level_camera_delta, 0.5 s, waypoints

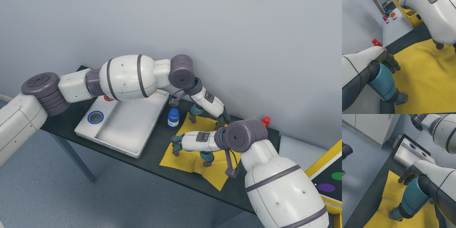R 106 736 304, 1 100 0, -91 1 41, 89, tips 22 5 153, 29 112 155, 6 117 155. L 166 737 444, 2 100 -1, -96 2 27, 72, tips 21 -12 153, 30 -105 154, 6 -105 155. Base. Camera 777, 4 84 55, 100 -4 0

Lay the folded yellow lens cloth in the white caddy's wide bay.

R506494498499506500474t500512500i500485500m500485500 L516494490500500500480t501483499i500513500m500511499 B500500500
